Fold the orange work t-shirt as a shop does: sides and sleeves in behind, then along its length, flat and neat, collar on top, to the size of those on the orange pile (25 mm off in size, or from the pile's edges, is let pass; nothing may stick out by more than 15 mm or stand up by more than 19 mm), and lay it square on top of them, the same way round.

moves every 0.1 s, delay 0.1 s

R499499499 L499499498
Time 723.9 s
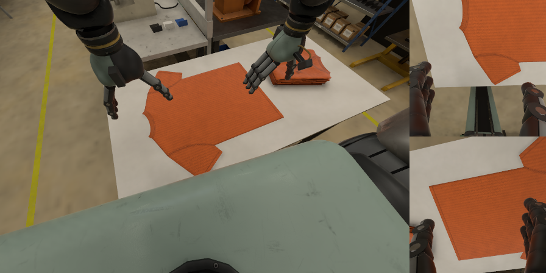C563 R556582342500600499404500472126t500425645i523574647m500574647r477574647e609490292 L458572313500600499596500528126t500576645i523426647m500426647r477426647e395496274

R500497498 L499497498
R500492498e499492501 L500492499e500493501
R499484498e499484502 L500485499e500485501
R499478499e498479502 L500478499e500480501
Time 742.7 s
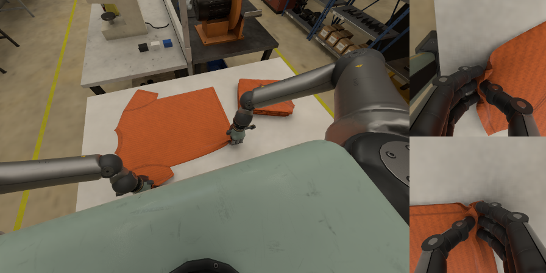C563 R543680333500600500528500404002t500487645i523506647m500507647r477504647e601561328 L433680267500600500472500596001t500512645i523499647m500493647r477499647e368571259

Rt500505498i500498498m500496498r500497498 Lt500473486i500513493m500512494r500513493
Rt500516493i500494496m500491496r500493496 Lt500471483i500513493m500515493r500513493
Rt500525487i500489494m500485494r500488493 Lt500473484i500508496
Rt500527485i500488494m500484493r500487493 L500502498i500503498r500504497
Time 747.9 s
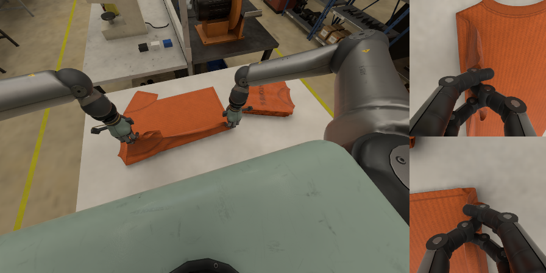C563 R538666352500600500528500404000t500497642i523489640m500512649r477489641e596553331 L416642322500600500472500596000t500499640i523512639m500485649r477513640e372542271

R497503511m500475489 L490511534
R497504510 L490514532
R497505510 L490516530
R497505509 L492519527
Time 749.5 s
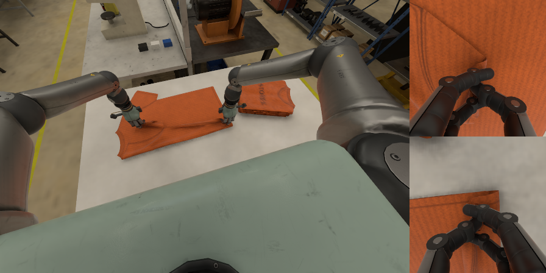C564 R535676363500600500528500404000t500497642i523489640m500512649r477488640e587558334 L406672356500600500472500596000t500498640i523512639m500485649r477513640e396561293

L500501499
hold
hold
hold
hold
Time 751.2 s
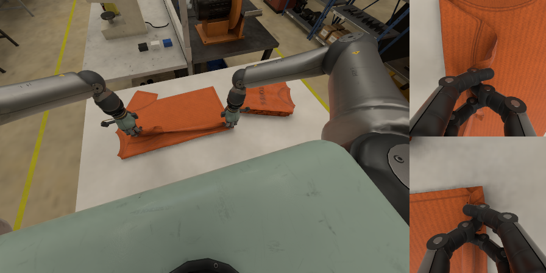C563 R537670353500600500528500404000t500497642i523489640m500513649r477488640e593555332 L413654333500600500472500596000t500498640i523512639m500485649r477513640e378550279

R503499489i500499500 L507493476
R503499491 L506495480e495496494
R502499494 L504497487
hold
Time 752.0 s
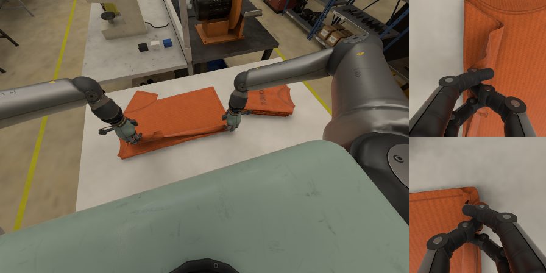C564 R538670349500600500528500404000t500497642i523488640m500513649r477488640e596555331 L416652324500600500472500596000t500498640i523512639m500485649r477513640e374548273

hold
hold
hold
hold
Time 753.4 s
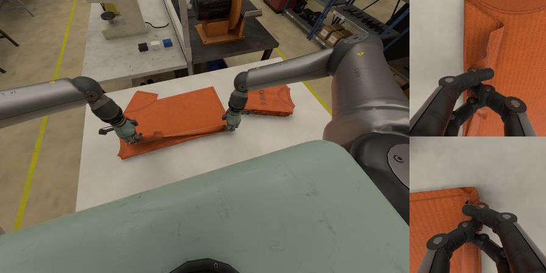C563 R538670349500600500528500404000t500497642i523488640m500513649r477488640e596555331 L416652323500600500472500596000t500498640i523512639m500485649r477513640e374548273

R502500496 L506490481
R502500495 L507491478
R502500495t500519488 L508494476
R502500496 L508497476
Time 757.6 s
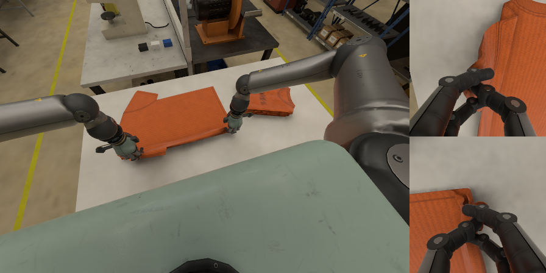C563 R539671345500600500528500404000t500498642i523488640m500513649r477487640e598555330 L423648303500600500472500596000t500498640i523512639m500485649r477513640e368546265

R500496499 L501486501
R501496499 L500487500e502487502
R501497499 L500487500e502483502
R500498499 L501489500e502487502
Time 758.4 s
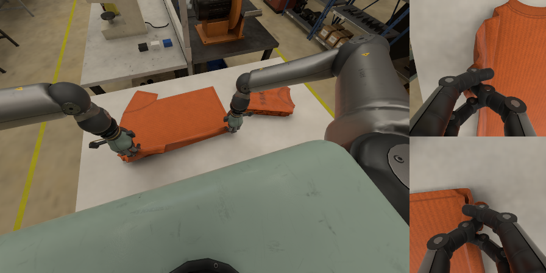C563 R539669345500600500528500404000t500498642i523488640m500513649r477487640e598554330 L423639304500600500472500596000t500498640i523512639m500485649r477513640e368539265

hold
hold
hold
hold
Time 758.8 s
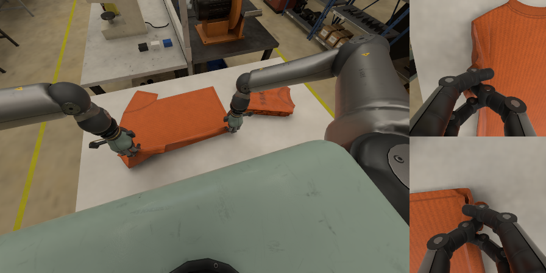C563 R539669345500600500528500404000t500498642i523488640m500513649r477487640e598554330 L423639304500600500472500596000t500498640i523512639m500485649r477513640e368539265

R500500500 L498500506
R500500501 L496502513
R500500502 L495504518
R500500503 L495505519
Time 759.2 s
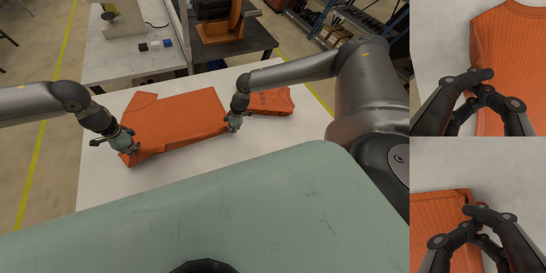C563 R539670346500600500528500404000t500498642i523488640m500513649r477487640e598555330 L422640307500600500472500596000t500498640i523512639m500485649r477513640e369539267

R500501503 L495506520
R500501502 L494507520
R500501502 L494509521
R500501503 L494511521
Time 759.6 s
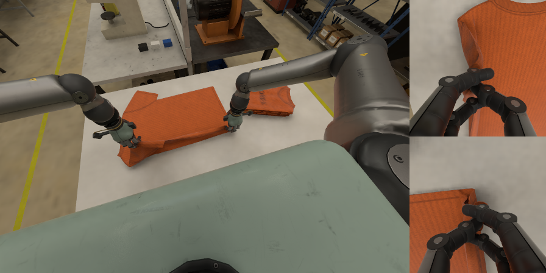C563 R539670347500600500528500404000t500498642i523488640m500513649r477487640e597555330 L420643316500600499472501596000t500498640i523512639m500485649r477513640e372541270

R500501503 L494513521e509506513
R500502503 L494515521e510505514
R500502503 L494518520
R500502502 L494519519
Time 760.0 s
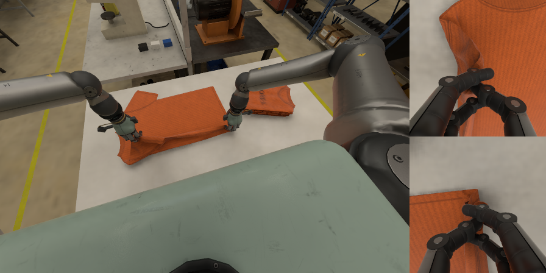C563 R539672349500600500528500404000t500498642i523488640m500513649r477487640e596556331 L417650327500600499472501596000t500498640i523512639m500485649r477513640e376545277

R500502502 L494519518
R500502502 L495519518
R500502502 L495520516
R500502502 L495520515
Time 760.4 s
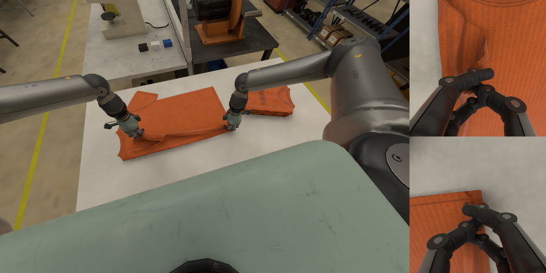C563 R539673350500600500528500404000t500498642i523488640m500513649r477487640e596556331 L415658334500600499472501596000t500498640i523512639m500485649r477513640e380549281

R500502501 L496519513
R500502501 L496519512
R500502501 L497518510
R499502501 L497517510
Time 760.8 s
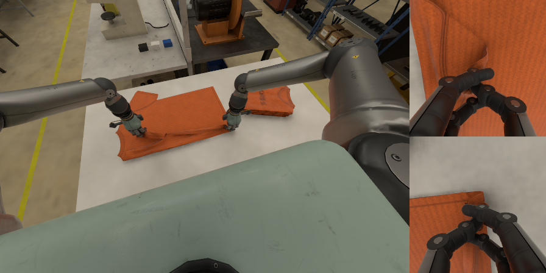C564 R539674351500600500528500404000t500498642i523488640m500513649r477487640e595557331 L413667340500600499472501596000t500498640i523512639m500485649r477513640e385554285

R499502501 L497515508
R500501501 L498513507
L499508503
R500500499
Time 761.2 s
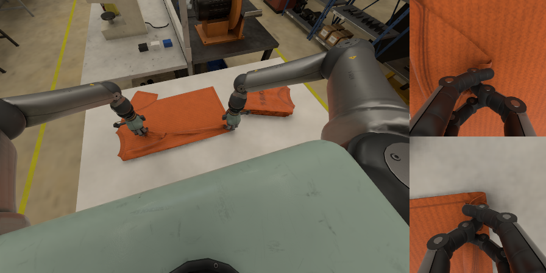C564 R539676352500600500528500404000t500498642i523488640m500513649r477487640e594558331 L411675345500600500472500596000t500498640i523512639m500485649r477513640e389560288

hold
R500499499
hold
hold
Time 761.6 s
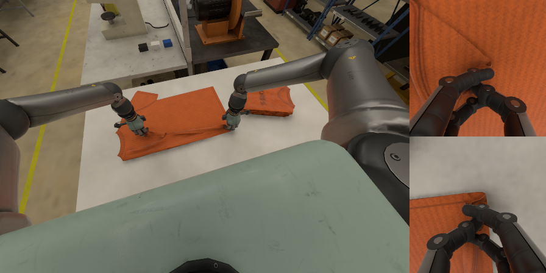C564 R539676352500600500528500404000t500498642i523488640m500513649r477487640e594558332 L411675345500600500472500596000t500498640i523512639m500485649r477513640e389560288

hold
R500498499
L500499499
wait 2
R499500501t500515490i500503501m500478490r500503501 L499500501t500488492i500497502m500520492r500497501
R499500503t500500498i500517505m500492495r500517505 L499500503t500504499i500483505m500508495r500483505
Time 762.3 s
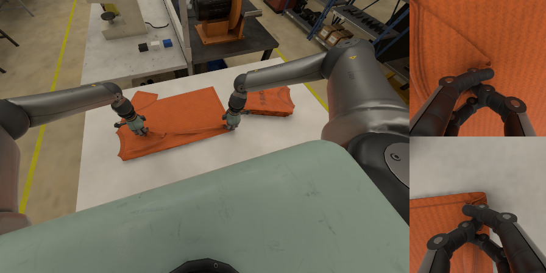C564 R539675352500600500528500404000t500498642i523488640m500513649r477487640e594558332 L411675345500600500472500596000t500498640i523512639m500485649r477513640e389560288

R499500504t500481502i500526506m500507497r500526506 L499500503t500522504i500473506m500494497r500474506
R499499503t500475503i500529505m500513497r500529505 L499500503t500527505i500470505m500489498r500471505
R498499503t500473503m500515498 L498500503t500530504m500487499
R498499503t500485502i500516501m500510500r500516501 L499500502t500517502i500484501m500492500r500483501
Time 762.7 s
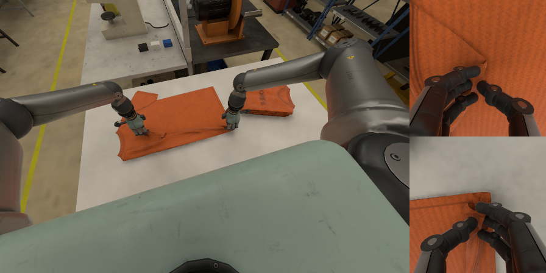C564 R538676354500600500528500404020t500482644i523514646m500520646r477513646e593558332 L411676347500600500472500596020t500517644i523486646m500479646r477487646e391560289

R499500503t500494500m500504500 L499500502t500507500
R499500502t500499500 L499500503t500501500
R499499502i500502500r500503500 L499500502
R499499502 L499500502
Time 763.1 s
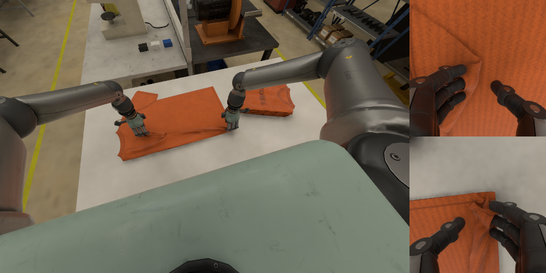C564 R538676356500600500528500404036t500472645i523526647m500526646r477525646e592558332 L410676349500600500472500596037t500528645i523475646m500473646r477474646e392561290

R499500503 L498500503
R499500503 L499500503
R498499503 L499500503
R498499503 L499500503
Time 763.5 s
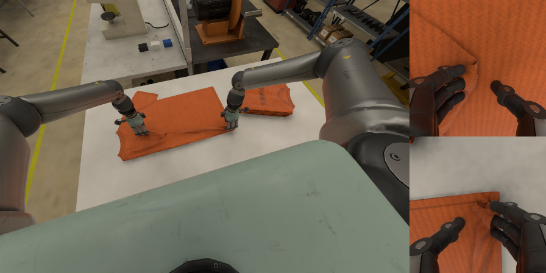C564 R537676357500600500528500404037t500472645i523526647m500526646r477526646e591558333 L410676350500600500472500596037t500528645i523474646m500473646r477474646e393561291

R499500503 L498500503
R499500503 L498500503
hold
hold
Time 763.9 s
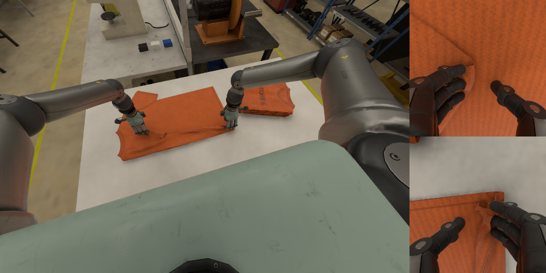C564 R537676359500600500528500404037t500472645i523526647m500526646r477526646e590558333 L409677352500600500472500596037t500528645i523474646m500473646r477474646e395562292

R500499499
hold
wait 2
L500499499e502507501
Le500514497
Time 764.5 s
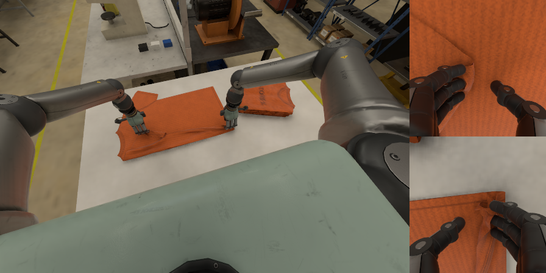C564 R537676359500600500528500404037t500472645i523526647m500526646r477526646e590558333 L409677352500600500472500596037t500528645i523474646m500473646r477474646e395562292

Le499519495
Le500520494
L500499499e502519495
Le504519496
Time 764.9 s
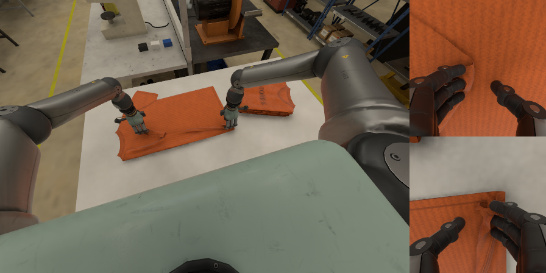C564 R537676359500600500528500404037t500472645i523526647m500526646r477526646e590558333 L409676352500600500472500596037t500528645i523474646m500473646r477474646e394568289

Le504519495
L499499498e504518495
Le505517496
Le506516497
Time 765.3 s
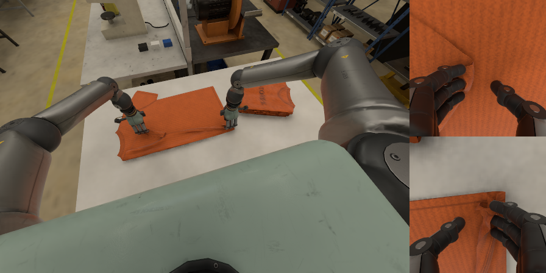C564 R537676359500600500528500404037t500472645i523526647m500526646r477526646e590558333 L409676352500600500472500596037t500528645i523474646m500473646r477474646e394578286

Le507517497
Le508516497
L500499499e509515497
Le510515498
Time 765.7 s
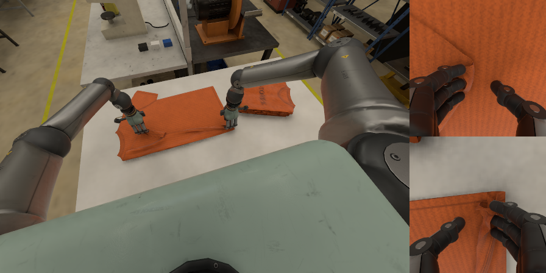C564 R537676359500600500528500404037t500472645i523526647m500526646r477526646e590558333 L409676352500600500472500596037t500528645i523474646m500473646r477474646e395583284

Le510515498
R499500500 L500501500
R497502503 L501503503
R496504505 L502502507
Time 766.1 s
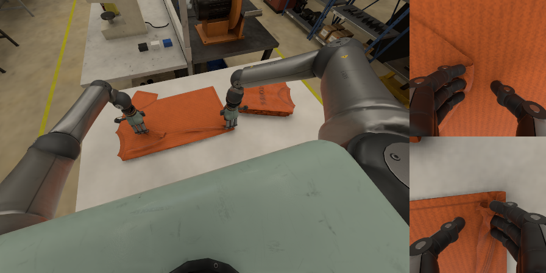C563 R536676360500600500528500404037t500472645i523526647m500526646r477526646e590558334 L409677353500600500472500596037t500528645i523474646m500473646r477474646e398589283

R496503506 L502501508
R496501508 L502500509
R495499509 L503500509
R494499509m500499500 L502499511
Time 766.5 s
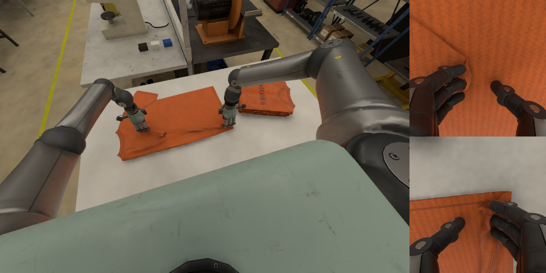C564 R535677363500600500528500404037t500472645i523526647m500527646r477526646e587559334 L410678357500600500472501596037t500528645i523474646m500473646r477474646e402587286

R494499510 L502499512m500501500
R495500511 L502500512
R494499511e486499504 L501499513
R494499512 L501499512
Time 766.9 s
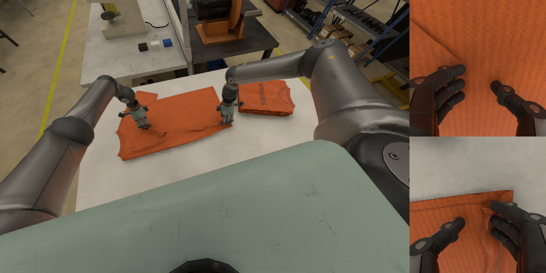C564 R532678368500600500528500404036t500472645i523526647m500526646r477526646e583560336 L411678363500600500472500596036t500528645i523474646m500474646r477474646e409583292

R494499513m500499501 L499497514501499501500e536481521
R496500512 L501498514502500501500e528486515
R495499511 L503500509e509498504
R495499511 L500498508500500500500e499504498
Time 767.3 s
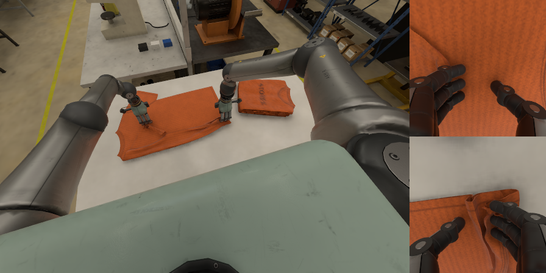C564 R530678374500600500528500404036t500472645i523526647m500526647r477526646e577560337 L411678370500600501472499596036t500528645i523474646m500474646r477474646e421577300

R495499511 L497498507499499500500e500502499
R496499510 L499499507e504502500
R497499509m500500499 L501499507
R498499507 L500498504
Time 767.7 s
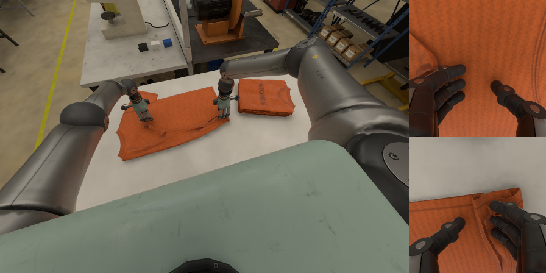C564 R528678379500600500528500404036t500472645i523526647m500526647r477526646e573561338 L411678375500600500472500596036t500528645i523474646m500474646r477474646e422577300

L499498500
L500498498500500500500
hold
hold
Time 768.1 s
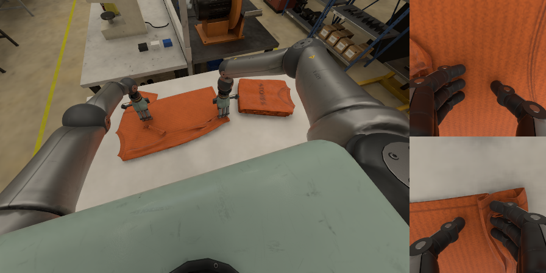C564 R528678381500600500528500404036t500472645i523526647m500526646r477526646e571561338 L411678376500600499472501596036t500528645i523474646m500474646r477474646e422578299

hold
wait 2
Le498511495
Le497520490
Le498522489
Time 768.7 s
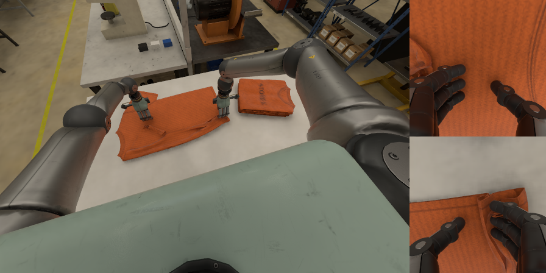C564 R528678381500600500528500404036t500472645i523526647m500526646r477526646e571561338 L411678376500600500472500596036t500528645i523474646m500474646r477474646e422580298

Le501519490
L500498496e503517491
Le504513493
R501499498 L502495495500501500500t500497500i500502500m500502500r500503500e505515491
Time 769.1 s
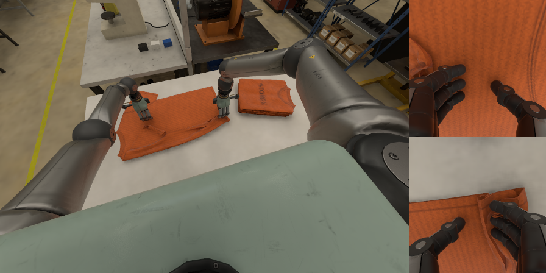C564 R528678381500600500528500404036t500472645i523526647m500526646r477526646e571561338 L411678376500600500472500596036t500528645i523474646m500474646r477474646e422592292

R502499495 L505488490500504500500t500493500i500506500m500506500r500506500e502518487
R502500493 L507483484501507500500t500490500i500509500m500509500r500509500
R502500491 L507482482500509500500t500497499i500501500m500501500r500501500
R503499491 L508486481500510500500t500489497i500505499m500505499r500505499
